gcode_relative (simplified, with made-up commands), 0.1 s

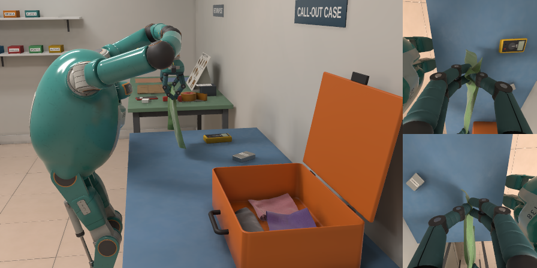R 361 -122 1081, 0 -1 -100, -100 -1 0, 0, tips 0 -7 146, 12 6 146, -12 5 147. L 361 105 1081, 1 0 -100, 100 2 1, 0, tips 0 8 145, 12 -5 146, -12 -5 147. Base. Camera 241 -1902 1419, 12 95 -27, 99 -13 -1

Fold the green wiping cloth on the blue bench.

T1 G91 G1 X0.1 Y-0.3 Z-0.1
M100 (base) 0.0 -4.7 0.0
